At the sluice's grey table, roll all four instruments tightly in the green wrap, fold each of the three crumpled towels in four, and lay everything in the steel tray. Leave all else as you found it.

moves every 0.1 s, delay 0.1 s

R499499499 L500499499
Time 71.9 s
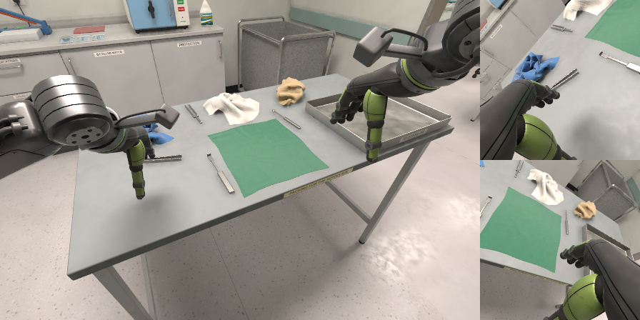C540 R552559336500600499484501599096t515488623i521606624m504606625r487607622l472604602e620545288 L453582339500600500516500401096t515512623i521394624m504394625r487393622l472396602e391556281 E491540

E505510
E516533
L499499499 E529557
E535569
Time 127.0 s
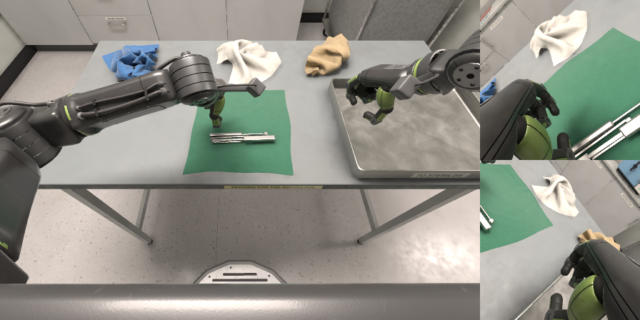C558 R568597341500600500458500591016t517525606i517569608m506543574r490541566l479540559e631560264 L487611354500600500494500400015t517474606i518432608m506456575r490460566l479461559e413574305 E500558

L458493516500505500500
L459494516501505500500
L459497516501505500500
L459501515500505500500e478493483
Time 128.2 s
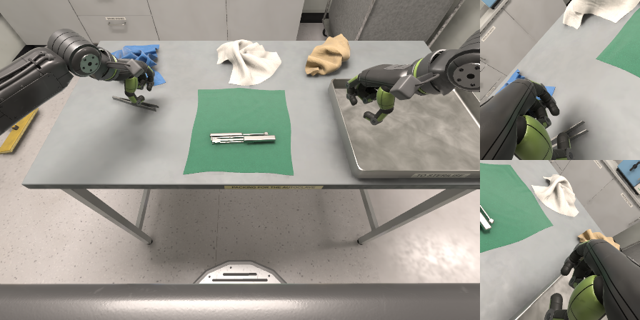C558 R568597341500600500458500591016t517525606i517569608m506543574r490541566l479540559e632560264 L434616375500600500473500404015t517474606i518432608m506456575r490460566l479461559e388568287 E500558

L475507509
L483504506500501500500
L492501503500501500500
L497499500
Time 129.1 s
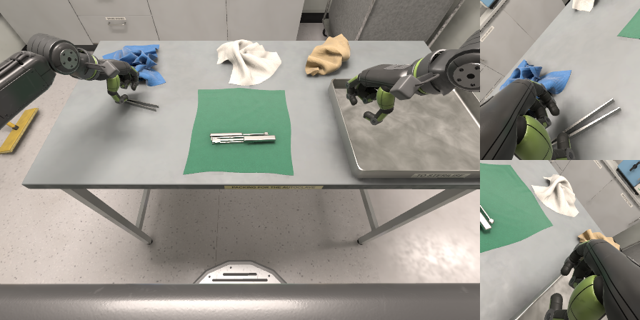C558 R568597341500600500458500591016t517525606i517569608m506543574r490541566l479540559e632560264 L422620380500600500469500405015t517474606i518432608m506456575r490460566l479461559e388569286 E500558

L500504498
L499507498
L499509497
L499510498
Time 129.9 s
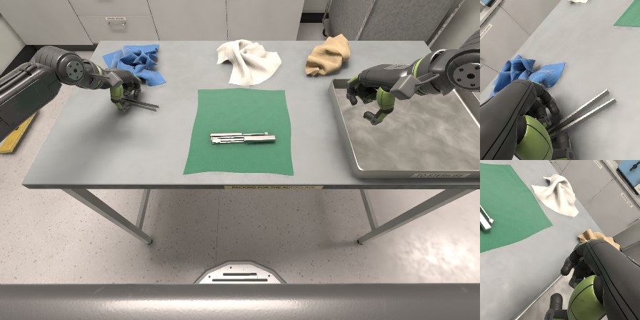C558 R568597341500600500458500591016t517525606i517569608m506543574r490541566l479540559e632560264 L422626379500600500469500405015t517474606i518432608m506456575r490460566l479461559e388572285 E500558

L500503499
L500502499
L500501499
Li499500500
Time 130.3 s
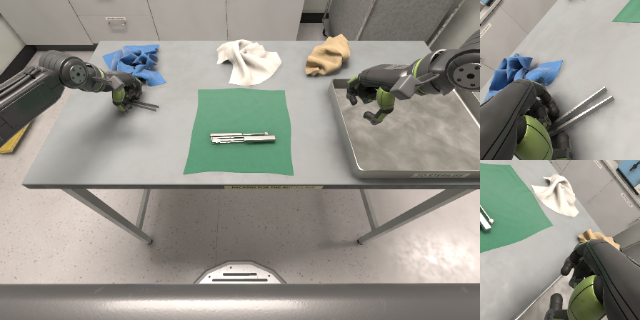C558 R568597341500600500458500591016t517525606i517569608m506543574r490541566l479540559e632560264 L422628379500600500469500405015t517474606i518432607m506456575r490460566l479461559e389573285 E500558

R500499499
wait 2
Lt500495500i500504500
hold
Li500504500
Li500504501
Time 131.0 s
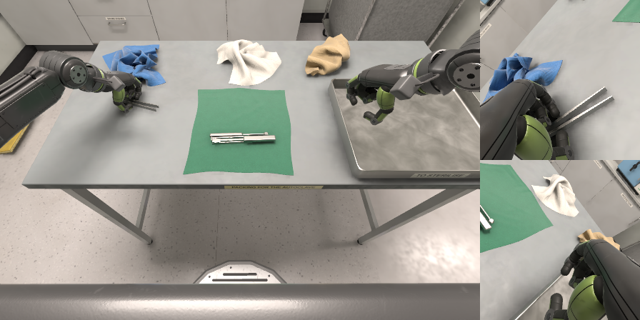C558 R568597341500600500458500591016t517525606i517569608m506543574r490541566l479540559e632560264 L422628379500600500469500405009t517470606i518435607m507456575r490460566l479461559e389573286 E500558

Li500504501
Lt500503501i500504501
Lt500504500i500505500
Li500505500
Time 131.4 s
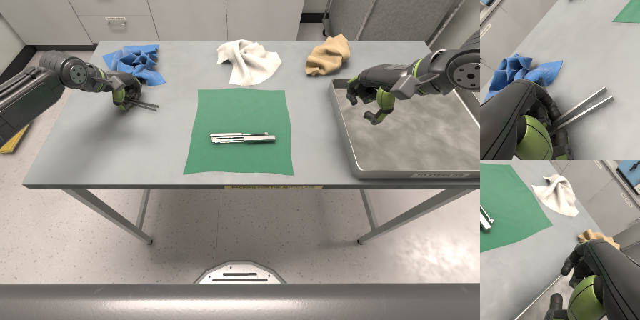C558 R568597341500600500458500591016t517525606i517569608m506543574r490541566l479540559e632560264 L422628379500600500469501405007t517470606i518440608m507456575r490460566l479461559e389573286 E500558

Li500505500
Li500504500
Li500504500
Lt500499500i500501500
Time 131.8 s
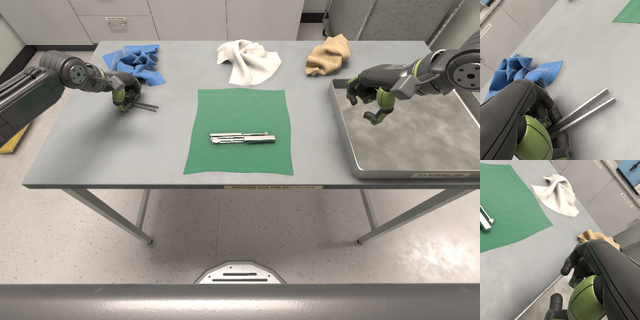C558 R568597341500600500458500591016t517525606i517569608m506543574r490541566l479540559e632560264 L422628379500600500469501405007t517473606i519445608m507457575r490460566l479461559e389573286 E500558

Lt500496499i500502499m500500498r500499499l500500499
Lt501494498i501503498m500500497r500500497l500500497
Li501504498m500500497l501500497
Lt500495498i501505498m500500497r500500497
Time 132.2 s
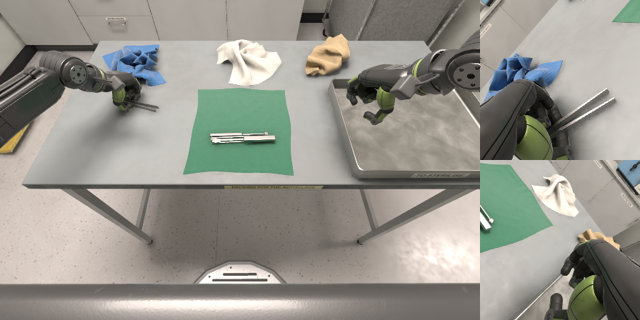C558 R568597341500600500458500591016t517525606i517569608m506543574r490541566l479540559e632560264 L422628379500600500469501405005t518470606i519444607m507456572r490460564l479461558e389573286 E500558

Lm500500497r500500497l501499497
Lt500497498i501506497m500500497
Lm500500497r500500497
Lm500500497r500499497l500500498
L500500499
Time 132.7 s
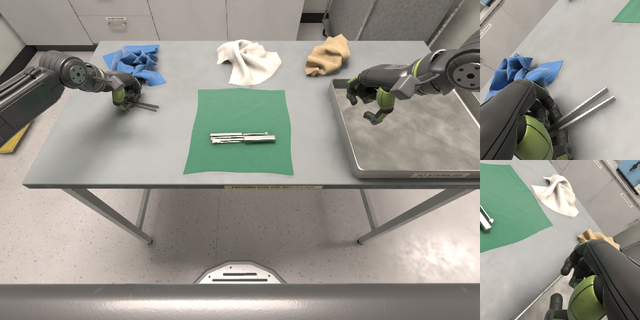C558 R568597341500600500458500591016t517525606i517569608m506543574r490541566l479540559e632560264 L422628379500600500469501405004t518469607i519444608m507456568r490460560l479460554e389573286 E500558

L500498499m500500497r500499498l500499498
L500496499
L500493499
L500490499m500499498r499499499l500499499
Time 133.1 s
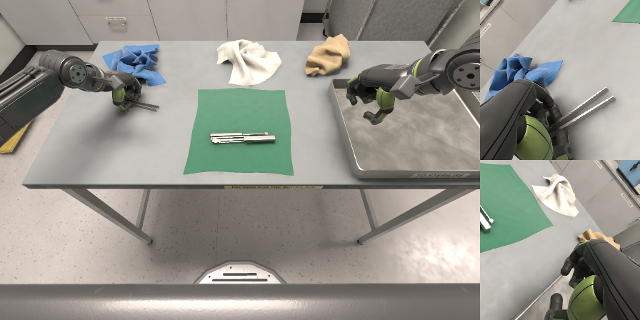C558 R568597341500600500458500591016t517525606i517569608m506543574r490541566l479540559e632560264 L422628379500600500469500405004t518469607i519444608m507456565r490459558l479459552e389572285 E500558

L501489499
L502489498
L503490497r500499499
L505489497
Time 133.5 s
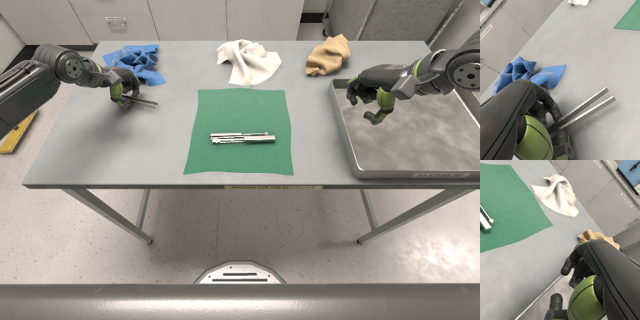C558 R568597341500600500458500591016t517525606i517569608m506543574r490541566l479540559e632560264 L422624379500600500469500405004t518469607i519444608m507455563r490458557l478458551e388571285 E500558

L506489496
L506490496e498493500
L506491496
L504494497
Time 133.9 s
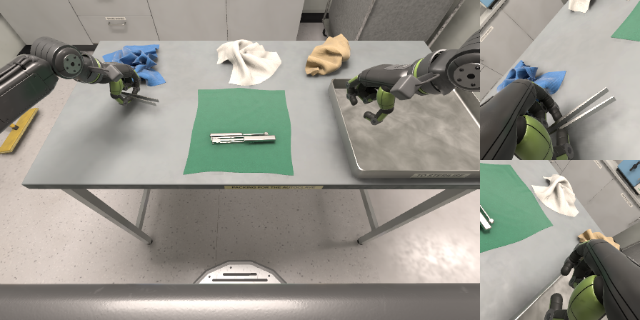C558 R568597341500600500458500591016t517525606i517569608m506543574r490541566l479540559e632560264 L425620378500600500469500405004t518469607i519444608m507455563r490458556l478458551e387569285 E500558

L502497498
hold
hold
hold
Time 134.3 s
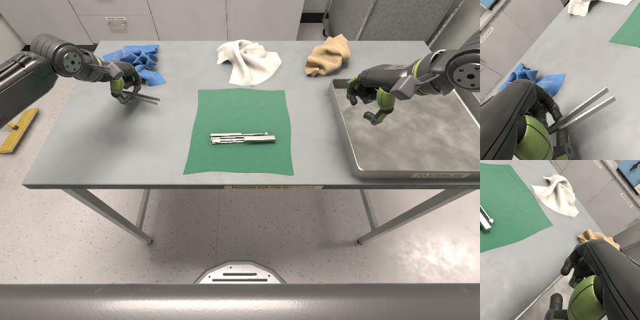C558 R568597341500600500458500591016t517525606i517569608m506543574r490541566l479540559e632560264 L426619377500600500469500405004t518469607i519444608m507455563r490458556l478458551e387568285 E500558

hold
hold
L501499499
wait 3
L504498497
L509497495500499500500
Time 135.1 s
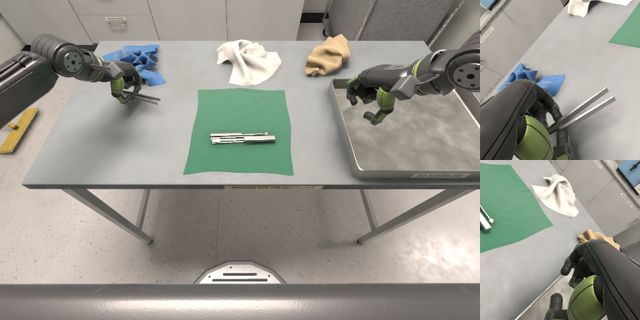C558 R568597341500600500458500591016t517525606i517569608m506543574r490541566l479540559e632560264 L426619377500600500469500405004t518469607i519444608m507455563r490458556l478458551e387568285 E500558

L516496492500497500500
L523495489500496500500
L529494486500496500500
L533494484500495500500
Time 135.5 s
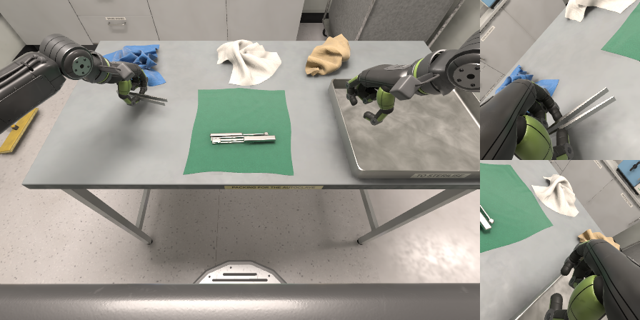C558 R568597341500600500458500591016t517525606i517569608m506543574r490541566l479540559e632560264 L431618375500600500472500404004t518469607i519444608m507455563r490458556l478458551e387569285 E500558

L535494483500495500500
L536494483500495500500
L536494484499494500500
L536494484499494500500
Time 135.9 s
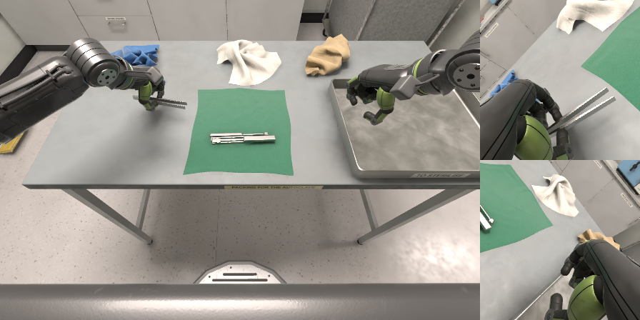C558 R568597341500600500458500591016t517525606i517569608m506543574r490541566l479540559e632560264 L448615367500600501480501402004t518469607i519444608m507455563r490458556l478458551e390570288 E500558

L535494484500495500500e515501515
L535494484500495500500
L535496484500495500500
L536499485500495500500
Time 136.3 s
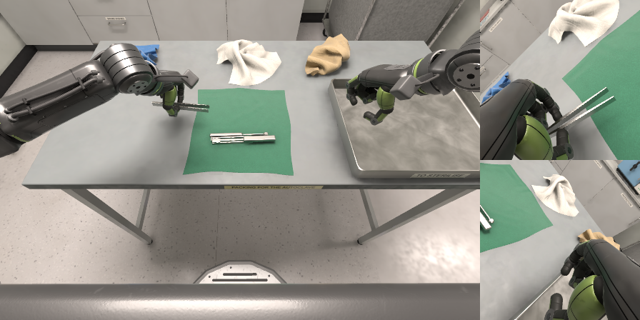C558 R568597341500600500458500591016t517525606i517569608m506543574r490541566l479540559e631560264 L463613361500600500489500401004t518469607i519444608m507455563r490458556l478458551e396571294 E500558

L536502486499495500500
L536503487499495500500
L536504487500495500500
L536504487500495500500
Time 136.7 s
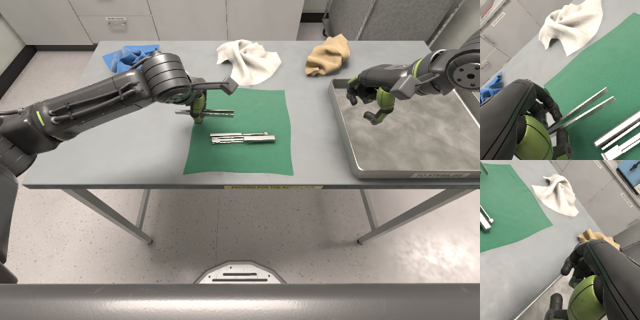C558 R568597341500600500458500591016t517525606i517569608m506543574r490541566l479540559e631560264 L479614355500600500496500400004t518469607i519444608m507455563r490458556l478458551e407575301 E500558

L535505488500495500500e533506514
L533505489500495500500e532505512
L527506491500496500500e527506508
L521508492500498500500e521507504
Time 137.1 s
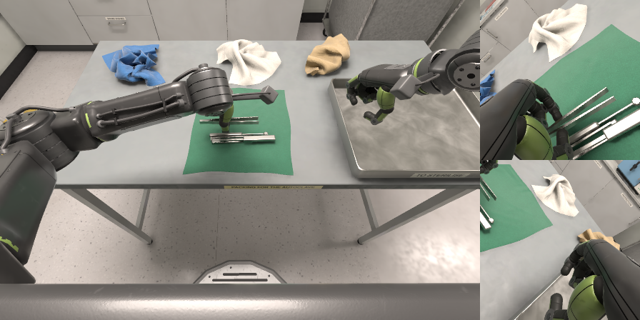C558 R568597341500600500458500591016t517525606i517569608m506543574r490541566l479540559e631560264 L495616350500600500504500400004t518469607i519444608m507455563r490458556l478458551e422578307 E500558

L512509495e513506501
L505510497500499499500e506506499
L501511498
L500509498
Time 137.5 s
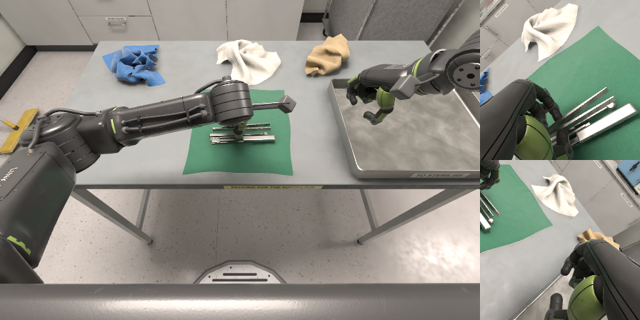C558 R568597341500600500458500591016t517525606i517569608m506543574r490541566l479540559e631560264 L501620348500600500506500400004t518469607i519444608m507455563r490458556l478458551e428581308 E500558

L500505499501500500500
L500503500
hold
hold
